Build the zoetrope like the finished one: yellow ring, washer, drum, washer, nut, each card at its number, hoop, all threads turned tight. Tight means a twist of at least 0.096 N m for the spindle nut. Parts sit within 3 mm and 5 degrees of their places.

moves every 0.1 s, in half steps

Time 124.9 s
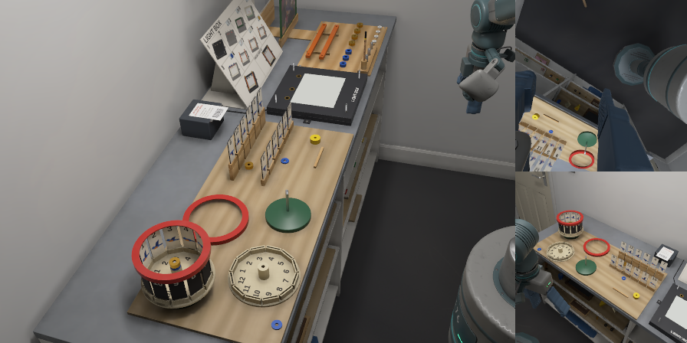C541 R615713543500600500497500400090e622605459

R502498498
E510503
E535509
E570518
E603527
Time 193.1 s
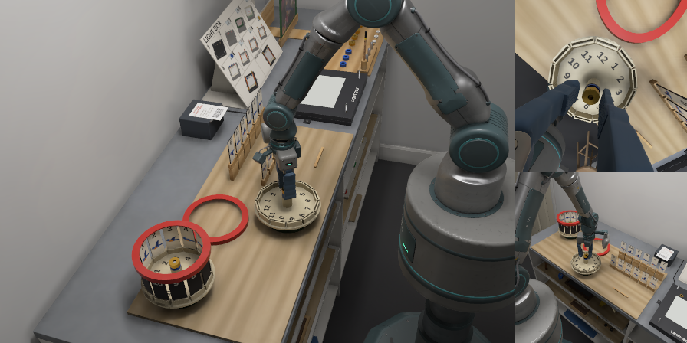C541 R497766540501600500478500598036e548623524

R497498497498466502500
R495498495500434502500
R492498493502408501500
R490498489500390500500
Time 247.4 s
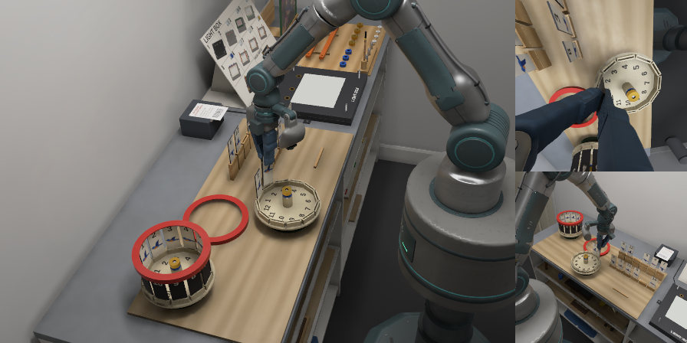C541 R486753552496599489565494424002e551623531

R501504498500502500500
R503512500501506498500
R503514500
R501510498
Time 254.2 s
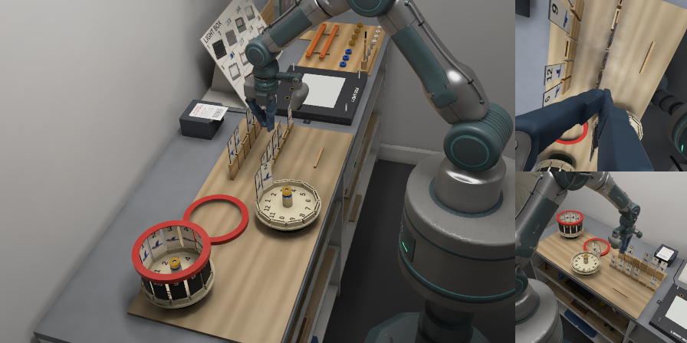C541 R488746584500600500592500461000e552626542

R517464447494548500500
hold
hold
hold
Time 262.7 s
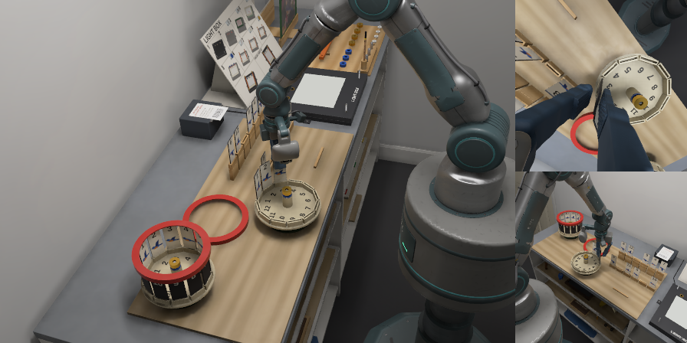C541 R494759555501600500518499402016e550623531

R503470494
R503454494
R503448496
R498452510500496500500
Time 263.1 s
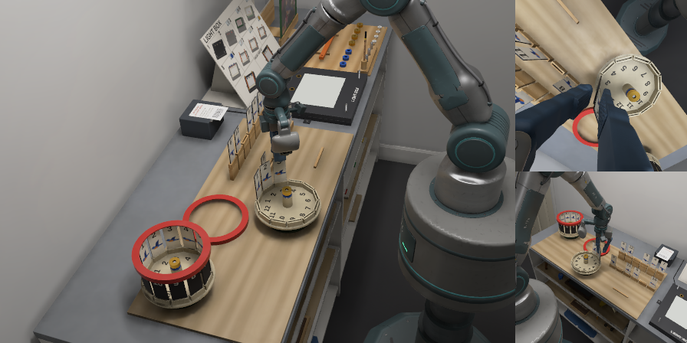C541 R494751555501600500518500402016e554620529

R495464528500488500500
R488478561500476500500
R484486593500464500500
R478488618500454500500
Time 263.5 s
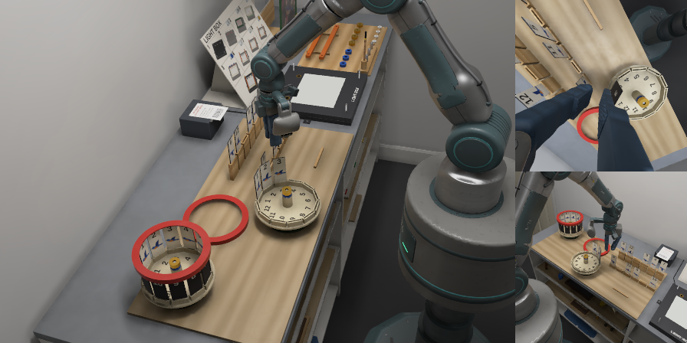C541 R491747569501600499537499407016e555621533

R475486633500448500500
R474484637502446501500
R472484638502446501500
R473484637502446501500
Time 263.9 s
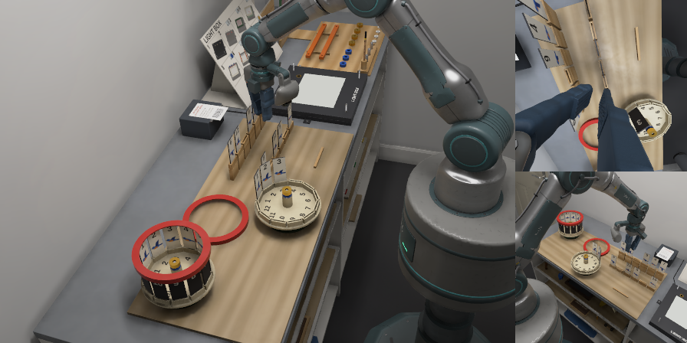C541 R485744597501600499568499427016e551630547

R474486635503446500500
R476488627504450501500
R478488616504454502500
R481488594501462502500
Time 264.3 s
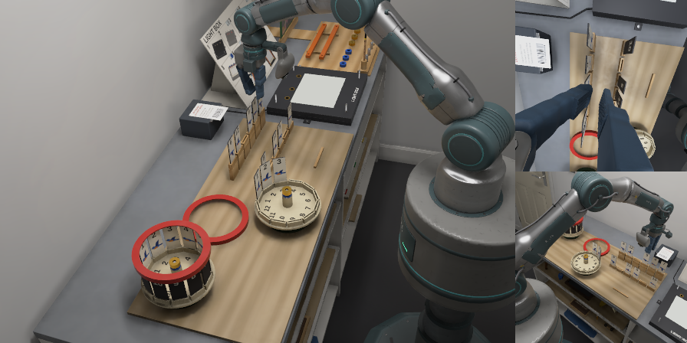C541 R480742622501600500589499454016e546643561

R487492574501470502500
R490502549503480501500
R494510531503488501500
R498516511503494501500
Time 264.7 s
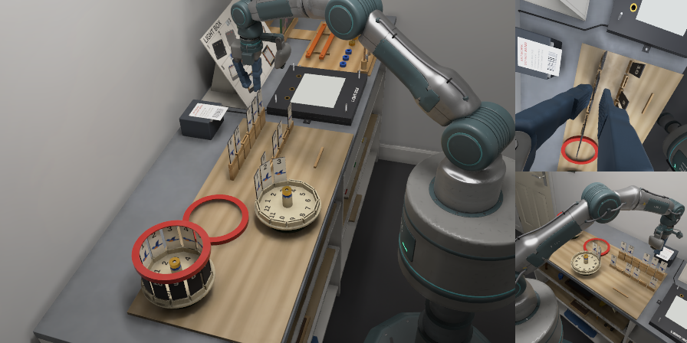C541 R478743632500600500594499466016e544653568

R501518504
hold
R501504497500500500500
hold
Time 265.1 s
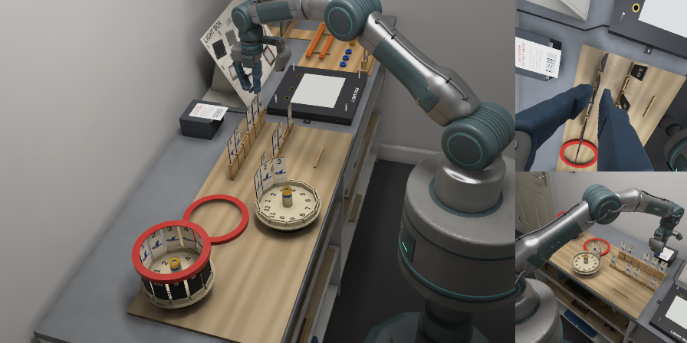C541 R478745632500600500594500467016e543655568

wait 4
R503496497
hold
hold
R503512497
R501532497
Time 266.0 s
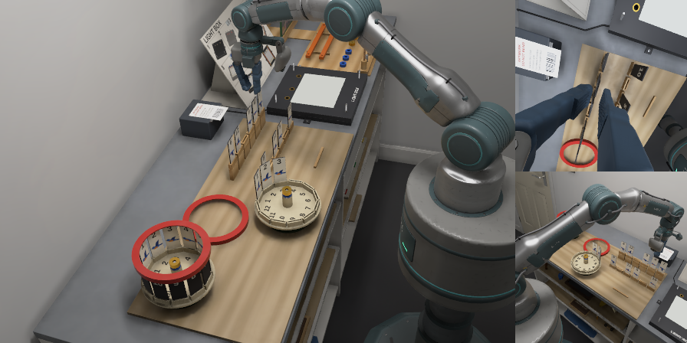C541 R478746632500600500594500467016e543655568

R501554497500498500500
R497560499
R497552499
R497532499
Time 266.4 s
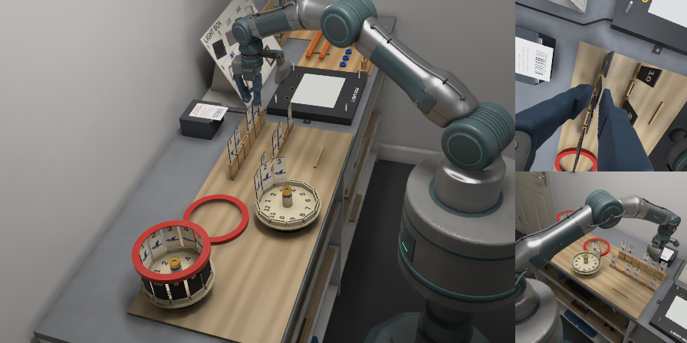C541 R477758632500600500595499467016e541660570

R499514498
hold
hold
R503496497501500502484
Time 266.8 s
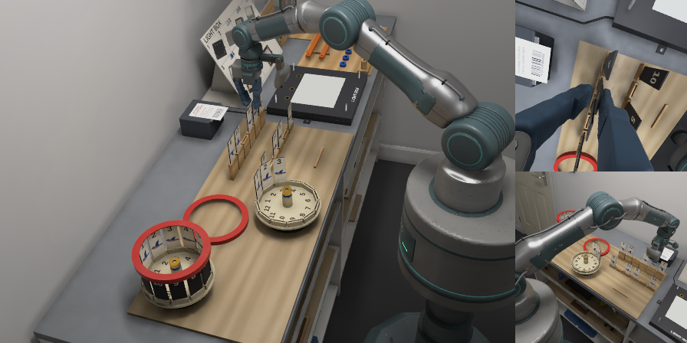C541 R476760632500600500595500467016e541662570

hold
hold
hold
hold
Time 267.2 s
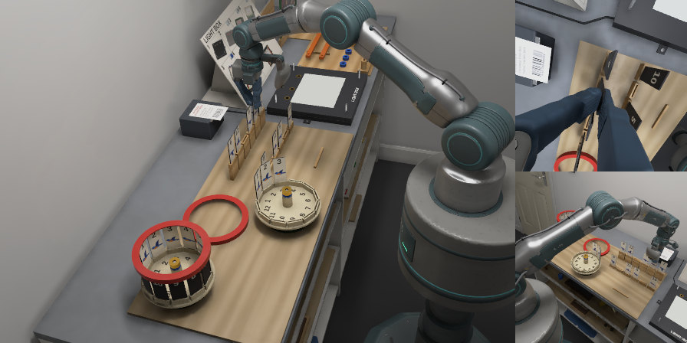C541 R476760632499600500594501467002e541661570

hold
hold
hold
R503482497
R503464497
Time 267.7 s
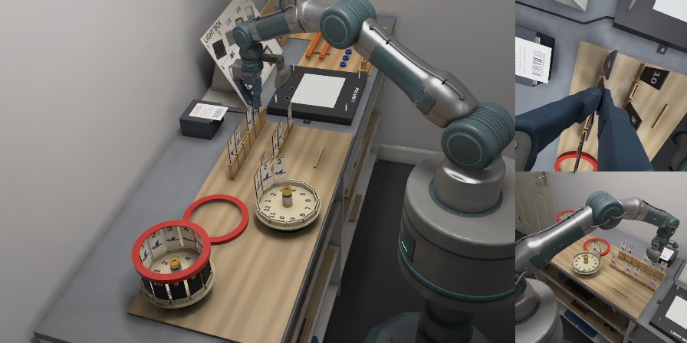C541 R476759632499600500594501467002e541660570

R502442499
R501430497
R501412497
R504400492499504498500
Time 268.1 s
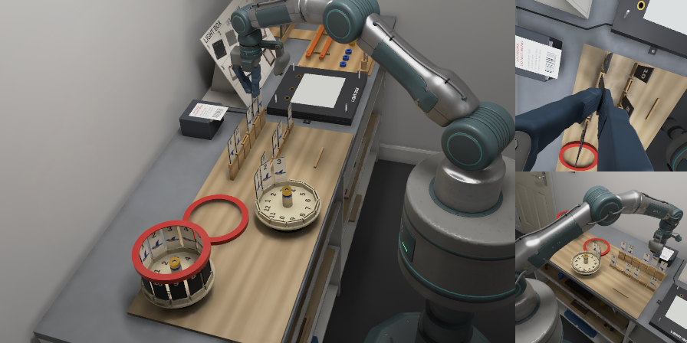C541 R476746632499600500595501467002e543655568

R513406470499516498500
R522426443497530499500
R536450406496550501500
R546470381494566501500
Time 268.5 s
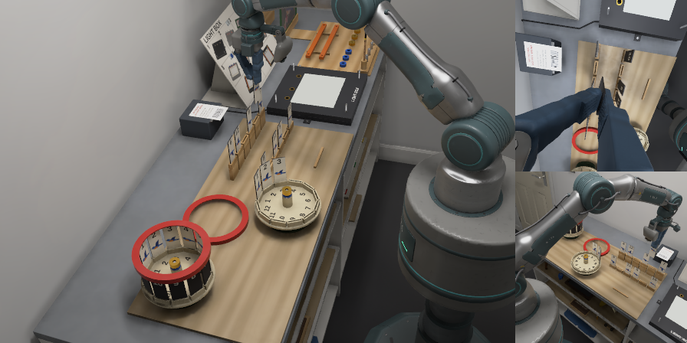C541 R480731622500600499586500449002e548641561

R553482365494576501500
R553486363493576501500
R553488364494576503500
R552490364493578502500
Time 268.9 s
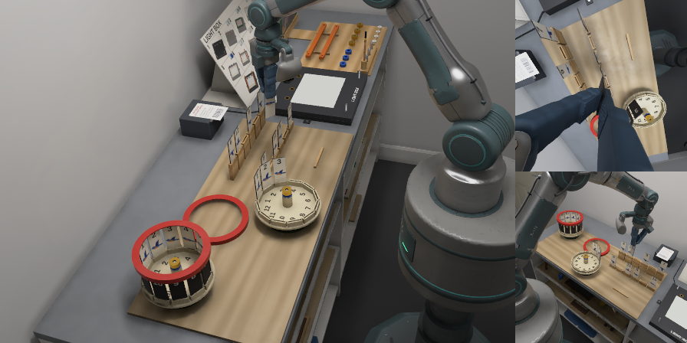C541 R490729595497600497549499413002e559623544

R553490365494578503500
R550488367494576504500
R546488377495568505500
R541492392496560504500
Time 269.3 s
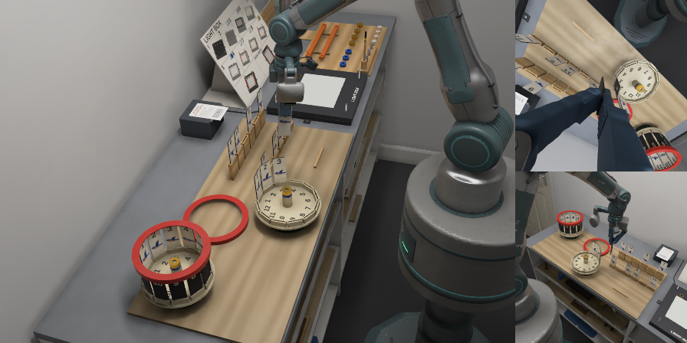C541 R500727569492600497499497400002e572611529

R533508414496550502500
R525526433498540502500
R517560454498526502500
R513584470499516502500
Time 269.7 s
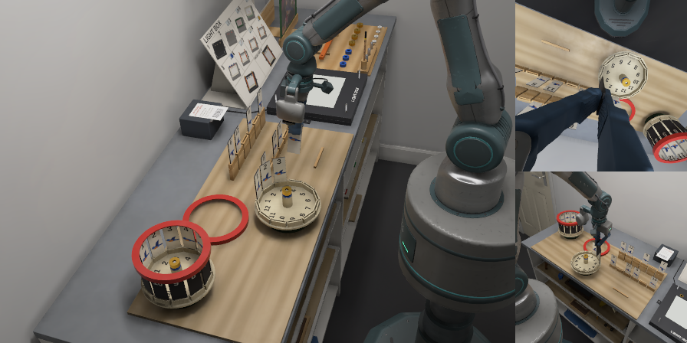C541 R506733555490599499470496405002e576608522

R508590485
R504576494
R504552499
R504530499
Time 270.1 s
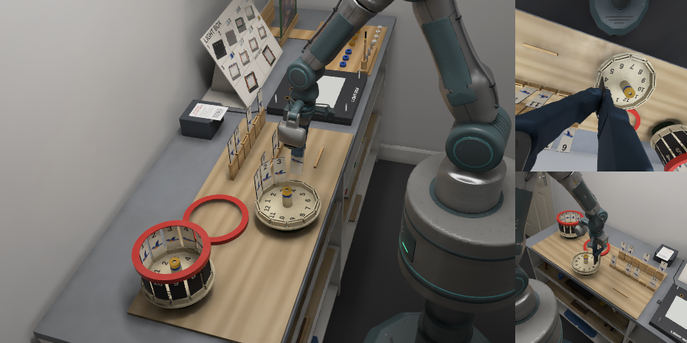C541 R506749554489599498467495406002e568612527

R501512497
hold
hold
R502498499
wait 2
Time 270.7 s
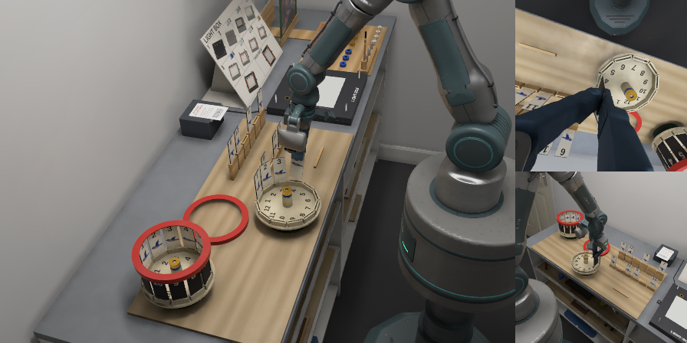C541 R506751554489599498468495406002e566613527

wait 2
R499508503
R496518506500502500500
R498520505
R501514502
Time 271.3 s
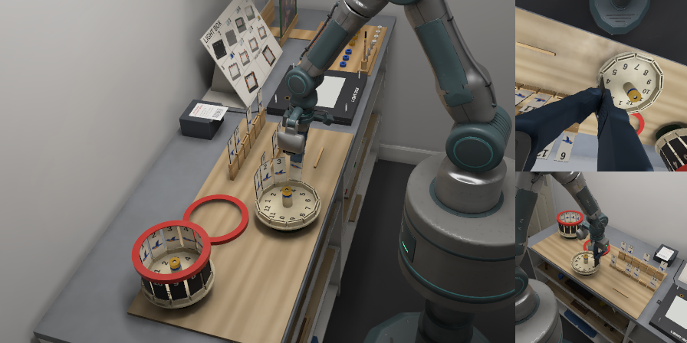C541 R505754555489599498467495406002e563615529

R504506501
R504502501
R506498500
R507500495500502500500
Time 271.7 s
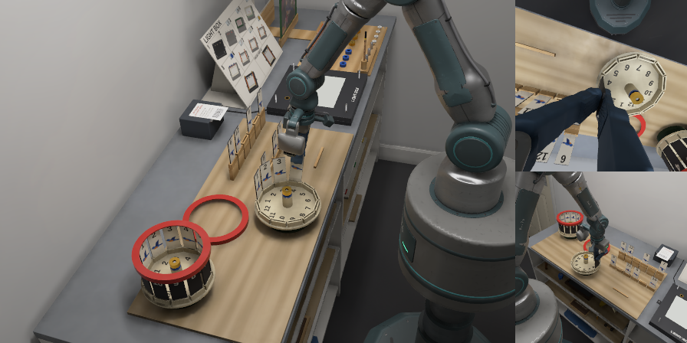C541 R506755555489599498467495406002e563615530

R504502494501502497500
R500506494
R499506496501500497500
hold
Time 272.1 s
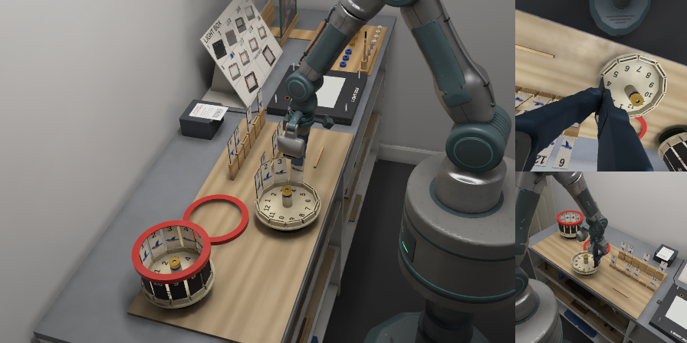C541 R506757555491600499466496406002e562616530

hold
hold
R497502497501500491500
R491508499500500483500
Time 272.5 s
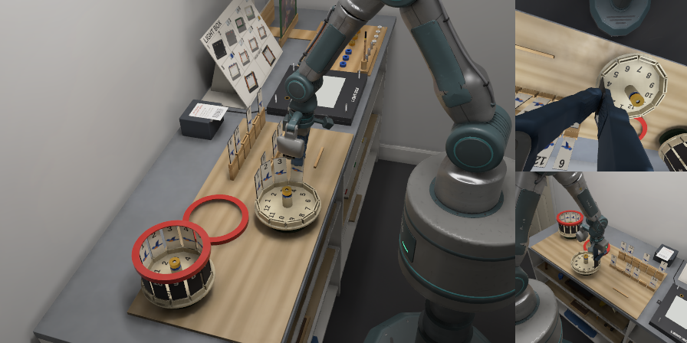C541 R506757555492600499466497406002e561616530

R491512499500498483500
R495510498500498489510
R501504497
hold
